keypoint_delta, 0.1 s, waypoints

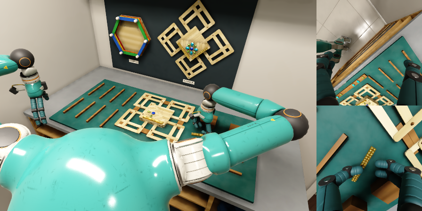R 221 666 685, -4 100 8, -39 -9 92, 24, tips 0 -22 129, 12 20 131, -12 20 130. L -477 526 650, 0 100 1, -31 -1 95, 126, tips 0 88 138, 12 -86 139, -12 -87 139. Base. Camera 1507, 1 60 80, 100 -2 0

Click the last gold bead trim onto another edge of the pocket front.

R507495500486498475534505490t500501501i500500500m500500500 L499500500502499500502499500t500500500i500500500m500500500 B500500500
